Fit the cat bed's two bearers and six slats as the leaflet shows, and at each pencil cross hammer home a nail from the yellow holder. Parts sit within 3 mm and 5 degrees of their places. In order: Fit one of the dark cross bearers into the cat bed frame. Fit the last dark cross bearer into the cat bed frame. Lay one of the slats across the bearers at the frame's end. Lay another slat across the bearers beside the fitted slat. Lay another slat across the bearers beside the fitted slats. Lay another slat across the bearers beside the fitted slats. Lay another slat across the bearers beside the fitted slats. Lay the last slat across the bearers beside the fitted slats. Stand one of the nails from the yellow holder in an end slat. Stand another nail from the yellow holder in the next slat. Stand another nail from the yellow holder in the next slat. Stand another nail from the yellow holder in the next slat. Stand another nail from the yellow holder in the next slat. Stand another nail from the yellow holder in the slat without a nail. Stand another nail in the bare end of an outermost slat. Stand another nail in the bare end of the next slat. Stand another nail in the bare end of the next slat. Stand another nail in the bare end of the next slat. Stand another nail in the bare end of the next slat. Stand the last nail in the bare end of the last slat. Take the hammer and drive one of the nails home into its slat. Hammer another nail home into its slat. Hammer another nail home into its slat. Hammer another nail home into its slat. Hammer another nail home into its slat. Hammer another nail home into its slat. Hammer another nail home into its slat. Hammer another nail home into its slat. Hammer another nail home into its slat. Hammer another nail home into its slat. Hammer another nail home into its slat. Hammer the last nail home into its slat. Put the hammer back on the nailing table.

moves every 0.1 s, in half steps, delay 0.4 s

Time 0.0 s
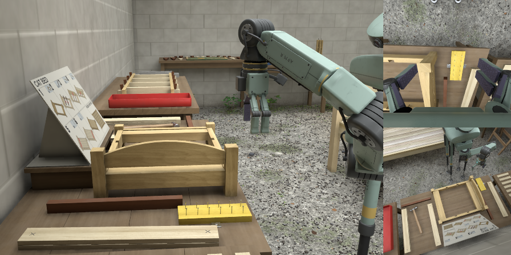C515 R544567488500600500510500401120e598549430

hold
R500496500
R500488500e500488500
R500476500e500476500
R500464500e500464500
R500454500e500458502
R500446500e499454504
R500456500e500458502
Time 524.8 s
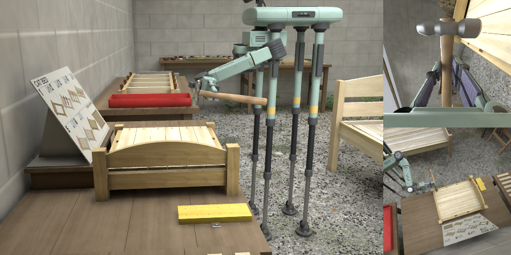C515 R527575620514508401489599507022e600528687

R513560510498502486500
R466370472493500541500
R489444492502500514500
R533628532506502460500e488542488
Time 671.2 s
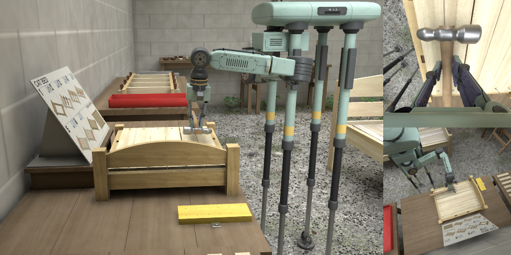C515 R507590581494599509400495492023e600541585

R500500500
hold
hold
hold
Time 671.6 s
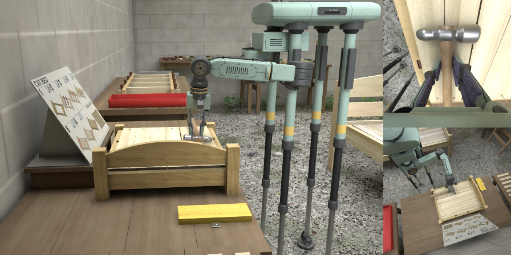C515 R507596581494599509400495492030e601544584

hold
hold
hold
R500502498
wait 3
R499496508489500494500
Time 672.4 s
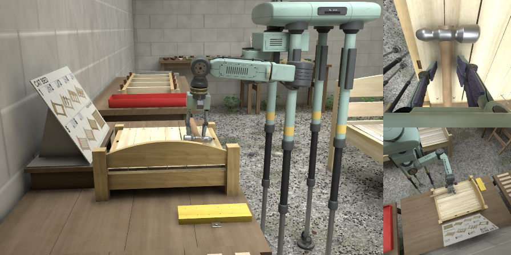C515 R507596581494599508400495492045e600544584

R497492516477500490500
R497498518479500491500
R498508512487500494500
R499508504494500497500
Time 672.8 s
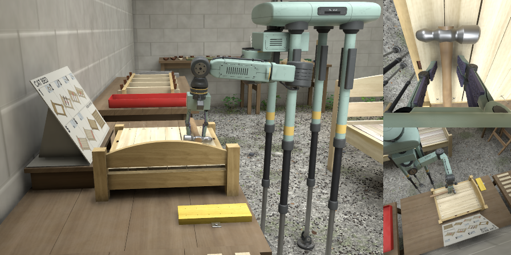C515 R507596581494600508400495492045e601544584

hold
hold
R500500500500500500460
R500502500500500500460
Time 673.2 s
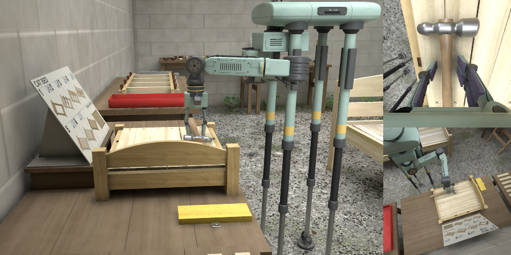C515 R507597583500600495400500492045e597539584

R500500500500500500460
R500500500500500500460
hold
hold
hold
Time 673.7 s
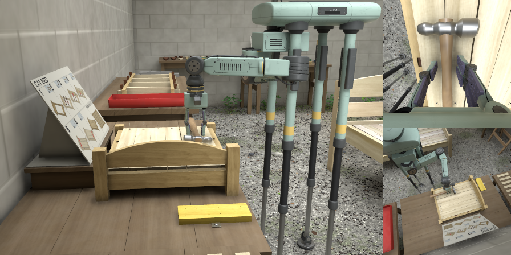C515 R507597583500600495400500492040e597539584

hold
hold
hold
hold
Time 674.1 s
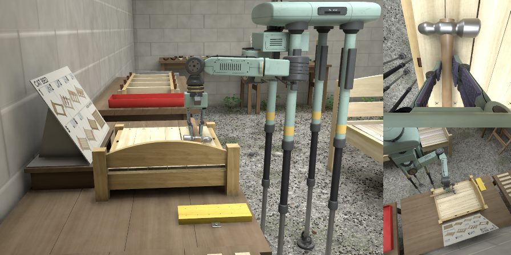C515 R507597583500600495400500492023e597539584

hold
R500484502
R500466502e497474504
R500440500
R500420498
R501418492498502500500
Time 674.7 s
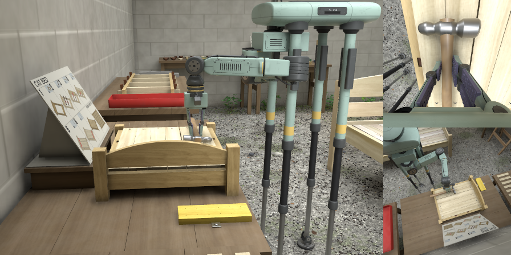C515 R507597583500600495400500492022e597539584

R500430488496506497500e493462507
R503454484491516494500e489466506
R503472480485526492500e491474505
R503486478483532491500e493484503
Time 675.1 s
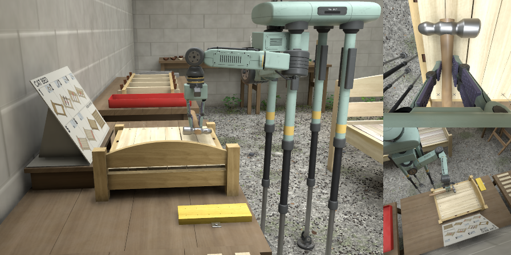C515 R507587584500600495400500492022e597534585

R502488474483534491500e495486503
R503488470483534491500e497486504
R505488470483534491500e499486504
R505490470483534491500e503488505
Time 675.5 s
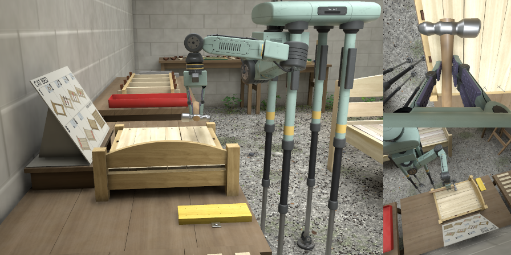C515 R507576581503599490400503503022e595527586

R505490470483534491500e505488505
R503490468483534489500e503488505
R503490468483534491500e509490506
R505490468483534491500e511492506
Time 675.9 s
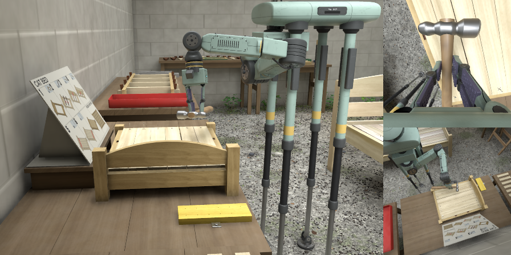C515 R508574575506597478404512527022e594525586

R507490469483532491500e515492506
R505492468478528486500e505484507
R504494472474520484500e493478507
R504494476471518481500e487474506
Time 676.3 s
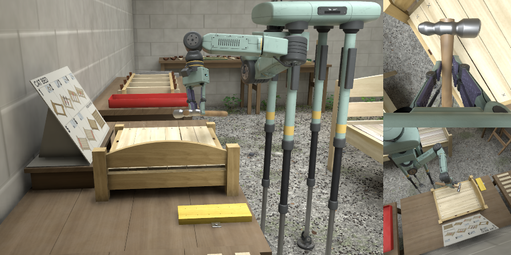C515 R509573568505594466415523548022e595523587

R506494475471516481500e487474506
R506494475471516481500e488488502
R506494473471516481500e490508496
R504494474471518479500e490508496
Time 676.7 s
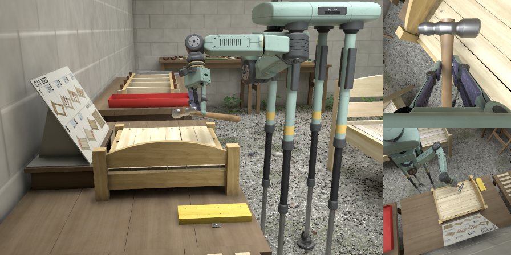C515 R510572562506587451429538559022e596520589

R504494472471518479500e490496500
R504494472469516481500e495506495
R506496473471516481500e499514494
R506498473471516481500
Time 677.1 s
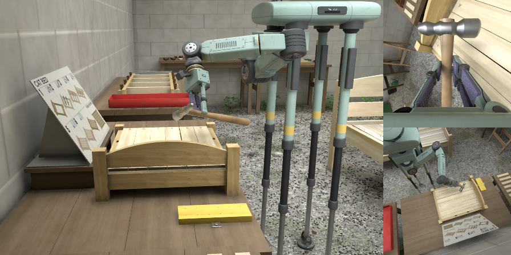C515 R511571556511574434443560557022e594518589

R506494473471516481500
R504494476474514484500e502500500
R503496480478512484500e507520493
R502498486483510489500
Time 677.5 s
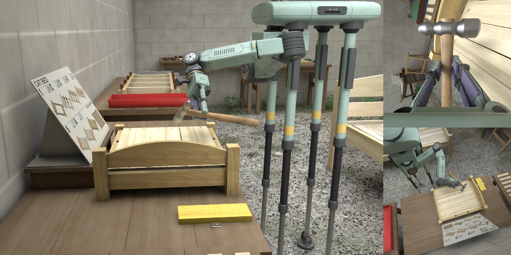C515 R512571550512556418461578548022e593520588

R504498490489506494500
hold
R500498498498500500500
hold
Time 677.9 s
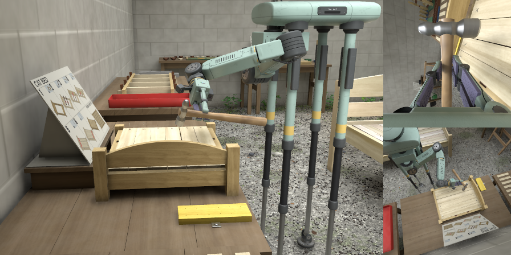C515 R513570545509539408476590536022e593520588

hold
hold
B500498500
B500495500
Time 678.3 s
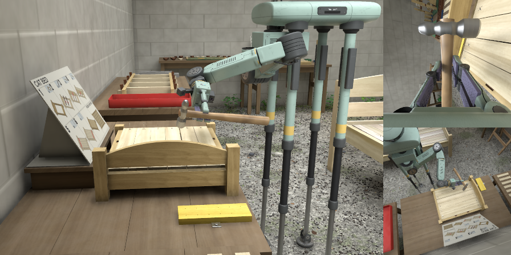C515 R513570543507534406480593532022e593520588

B500490500
B500485500
B500481500
B500477500
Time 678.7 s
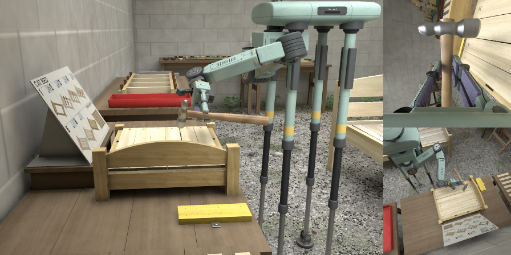C515 R513570544508534406480593532022e593520588

B500474500
B500470500
B500467500
B500465500
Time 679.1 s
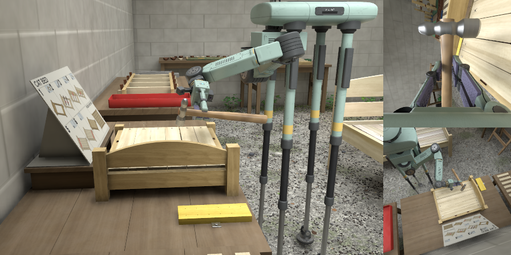C515 R513570550508534406480593532022e593520594

B500462500
B500460499
B500457499
B500455500
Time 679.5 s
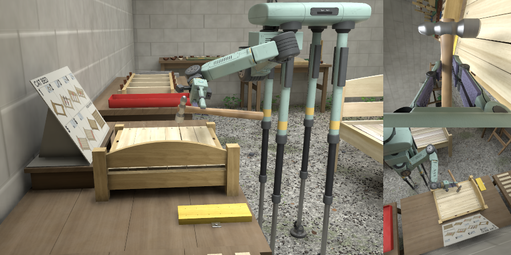C515 R512570563508534406480593532022e592520605

B500454500
B500453500
B500453500
B500453500
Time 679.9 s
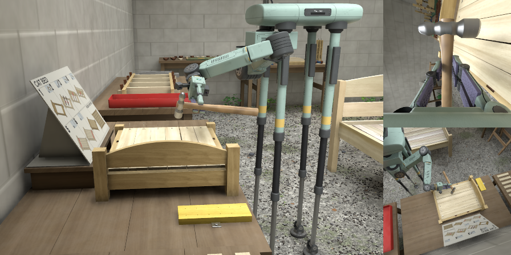C515 R510570580507534406481593532022e590520622

B500454500
B500456499
B500457500
B500458500
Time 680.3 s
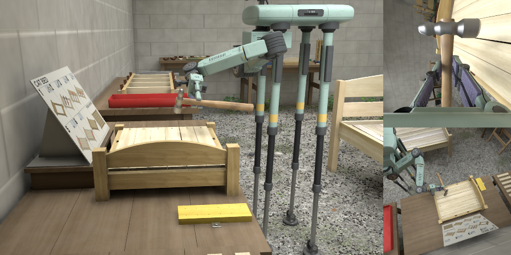C515 R509570599507534406481593532022e589520641

B500460500
B500463499
B500466500
B500468500
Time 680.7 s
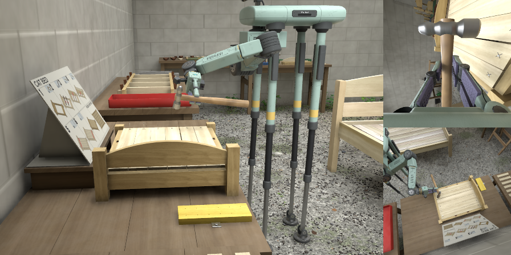C515 R507570618507534406481593532022e587520660

B500471500
B500475500
B500479500
B500484500
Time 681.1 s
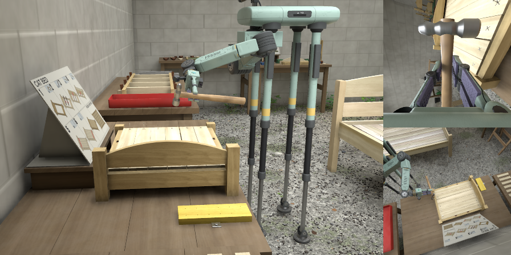C515 R506570633507534406481593532022e586520675

B500488500
B500492500
hold
hold
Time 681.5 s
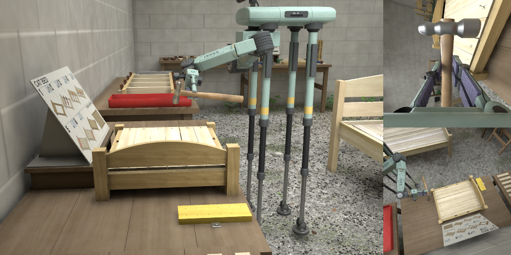C515 R505570643507534406481593532022e585520686

hold
hold
hold
R489498492496500499500
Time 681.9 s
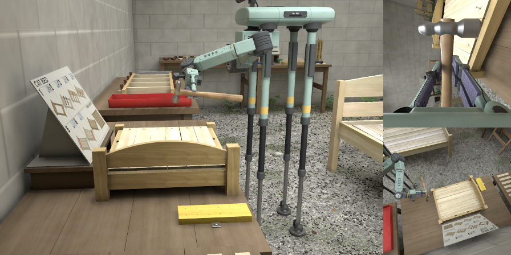C515 R505570646507534406481593532022e585520690

R475498480494500497500
R451496464489502494500
R433496453485502492500
R420496443482504489500
R415496438482504489500
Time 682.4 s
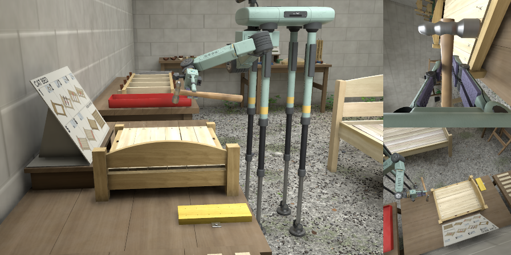C515 R504570645507534406481593532022e584520689

R413494436480504489500
R413498437480504489500
R422510445483506489500
R437524453485506492500
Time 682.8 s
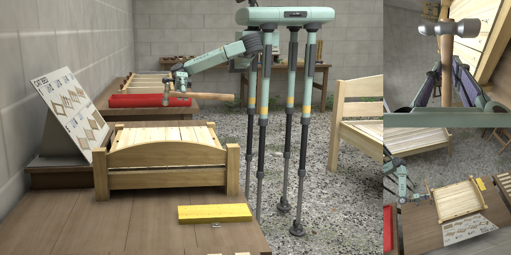C515 R492570635509524403487596523022e570522687

R462532472
R485532490496502499500
R498518500
R500506502
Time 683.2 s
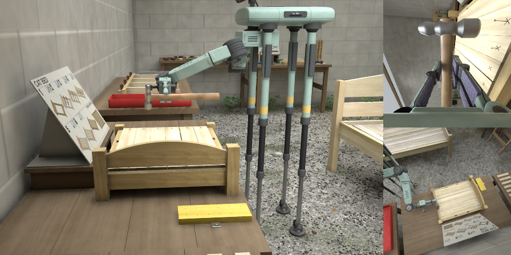C515 R474571622509511401496599511022e552528687

hold
R500498500
R498484498
R481416479
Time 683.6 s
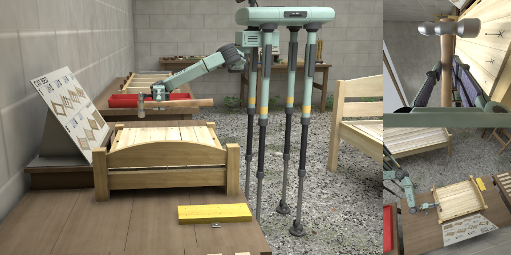C515 R470577618508507401499600507022e547534687

R471376467500502500500
R508508489500502502500
R548664518
R515568504
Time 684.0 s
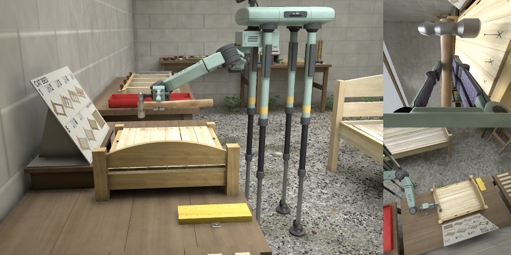C515 R469576618507507401499600507022e547534687

R464374482
R488442498
R539632520501500506500
R517572495495500530500
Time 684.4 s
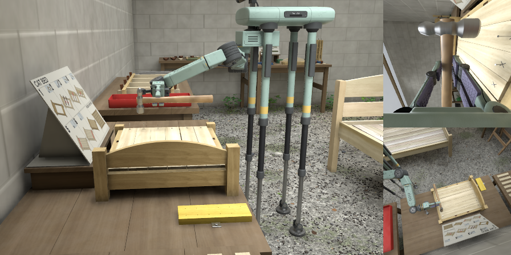C515 R471578616506507400499600507022e548535686

R467378464492500549500e501466506
R488440496503500505500e497470506
R533624536507500457500e492532497
R511568510501502484500
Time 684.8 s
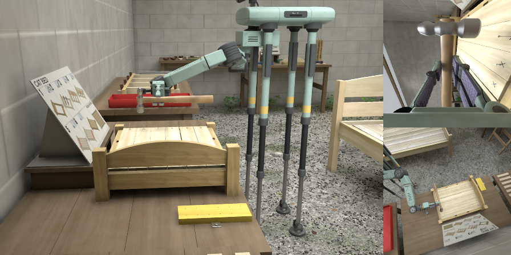C515 R471578616506507400498600507022e548536686

R467372468493500541500
R493444493502498512500
R535626532506500460500
R511570510501502484500
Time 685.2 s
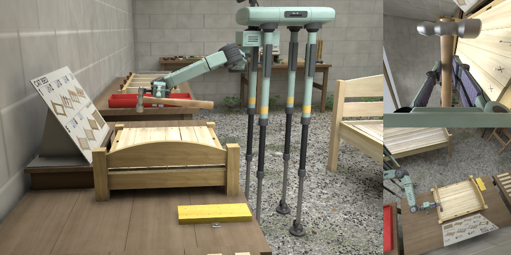C515 R471579616506507400495600507022e548536686

R469380469494498540500
R491440491502498514500
R537632536509500459500
R511568510500502486500e503516496
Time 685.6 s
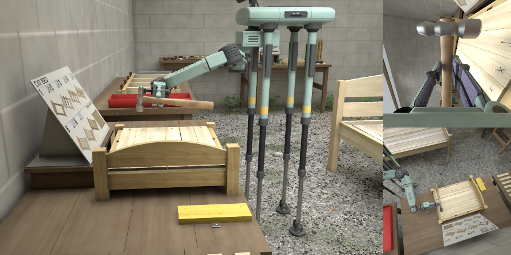C515 R471579616506507400494600506022e548536686

R469376469493500541500e499458508
R495448493502498512500
R535630534506500460500
R510576512503502484500
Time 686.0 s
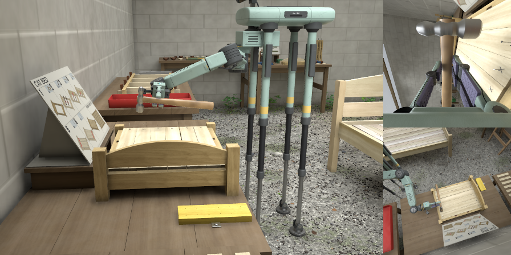C515 R471579616506507400495600507022e548537686

R468382471494500540500
R495446493502498512500
R537634534507500459500
R513578510503502482500
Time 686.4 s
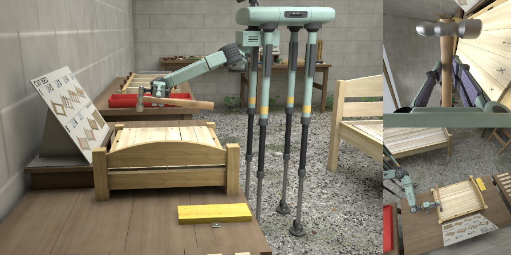C515 R471579615506507400494600506022e548536686

R468380471496500540500
R493444491504498515500e501474504
R537634534507500459500
R512576512501502482500
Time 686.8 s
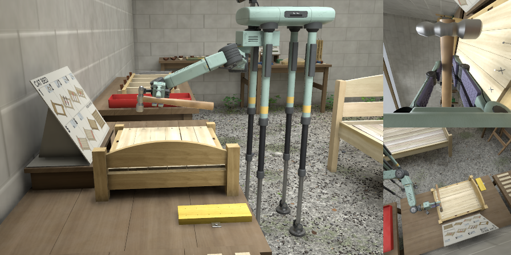C515 R471579616506506400494600506022e548537686

R468380471494500540500
R493448493504498513500
R535630532508500461500
R512578512501502484500
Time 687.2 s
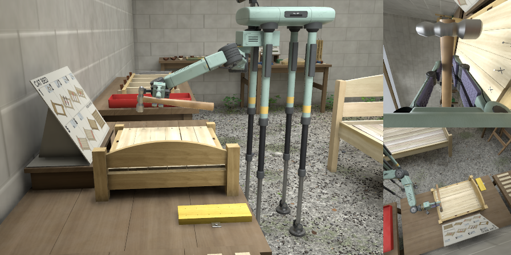C515 R471579615506507400495600506022e548536686

R468370471493500541500
R482376489502498523500
R519534533507500469500
R524616538503502456500
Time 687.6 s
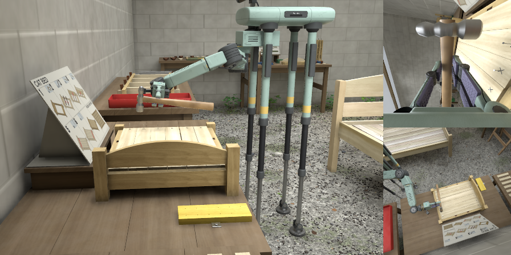C515 R470579615506507400494600507022e548537686

R513574518
R507528507
R502512502502500500500
R500506500
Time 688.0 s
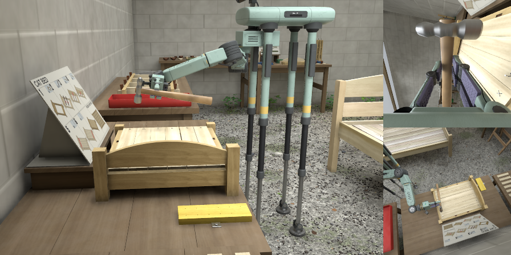C515 R469568615506507400490599506022e549532687

hold
hold
hold
hold
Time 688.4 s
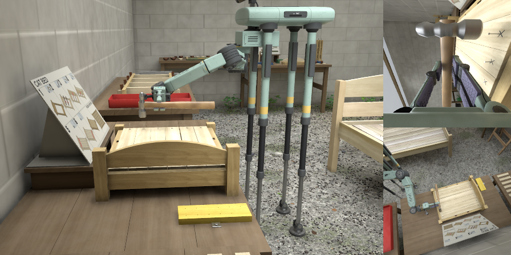C515 R470578617507506400499600506022e548535686

hold
R478422474499486530500
R464380458498472550500
R497510493501478506500e452522511
R537662536503492454500
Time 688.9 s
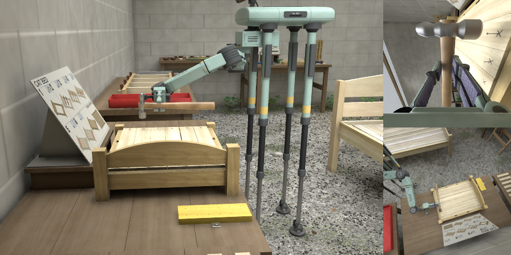C515 R470578617506507400499600507022e548536686

R514568512499502482500
R469366469493500541500
R491442491502498514500
R535630534506500460500
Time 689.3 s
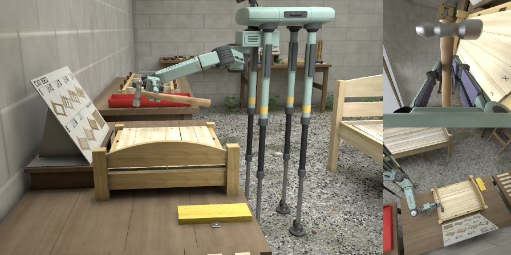C515 R468575615519509402489599507022e540536688

R508570511501502484500
R468378471494500540500e497454508
R491440493500498514500e495470505
R533626534506500460500e492542497
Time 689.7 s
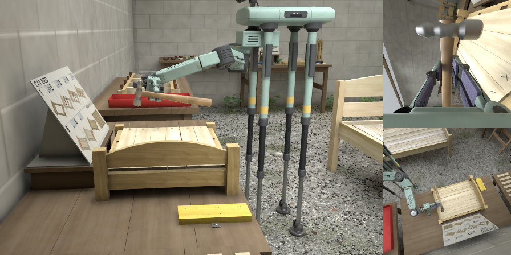C515 R469574615519509402488599507022e540536688

R509566509501502484500
R467374468494500540500
R493444491502500512500
R533626532506500460500
